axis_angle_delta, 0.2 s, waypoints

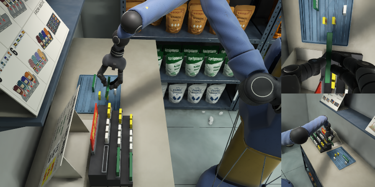R 141 -910 227, 14 -21 -97, -31 92 -24, 7, tips 0 -15 177, 15 15 178, -15 15 178. Base. Camera 947 -506 1037, -69 -20 -70, -32 95 5

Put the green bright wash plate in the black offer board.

position: 4.0 3.8 1.1; rotation: 0.97 0.21 0.16 0.7; gripper: 0.0; thumb: 0.0 1.0 -0.4; index: 0.0 -0.9 -0.3; middle: 0.0 -0.7 -0.2
base: 0.0 0.0 0.0
